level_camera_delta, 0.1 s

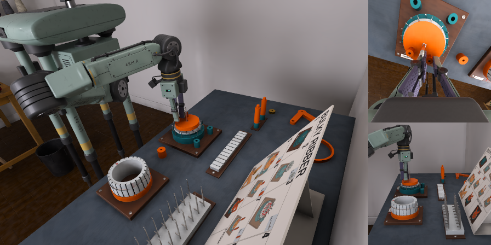R -71 410 666, 0 100 1, -31 1 -95, 13. Base. Camera 516, -6 55 83, 99 11 0

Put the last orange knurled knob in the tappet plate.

R500500500500500500515 B500500500
